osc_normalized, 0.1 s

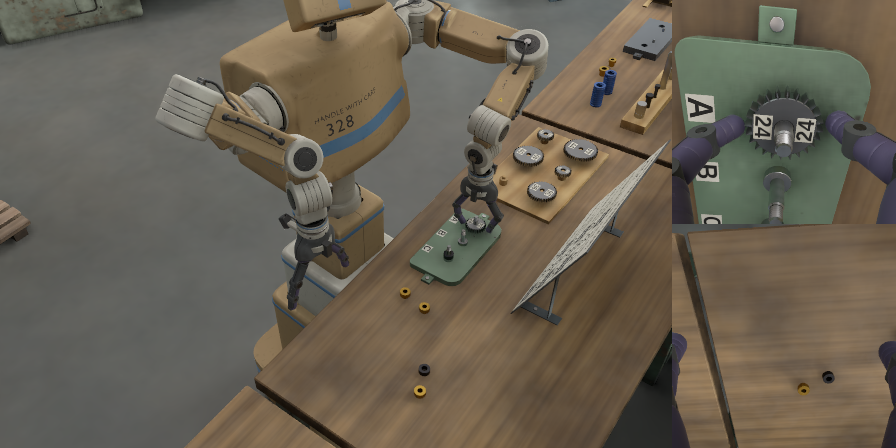R 316 -356 236, 0 0 -100, 0 100 0, 126, tips 0 -74 146, 0 74 147. L 337 157 37, 0 0 -100, 97 23 0, 55, tips 0 37 146, 0 -35 146. Base. Camera 1055 -968 1308, -54 49 -69, 71 70 -6

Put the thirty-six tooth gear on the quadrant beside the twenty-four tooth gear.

[0.000, 0.000, 0.000, 0.000, 0.000, 0.000, -1.00, 0.000, 0.000, 0.000, 0.000, 0.000, 0.000, 0.000, 0.000, 0.000, 0.000, 0.000, 0.000, 0.06, 0.000, 0.000, 0.000, 0.000, 0.000, 0.000, 0.000, 0.000, 0.000]
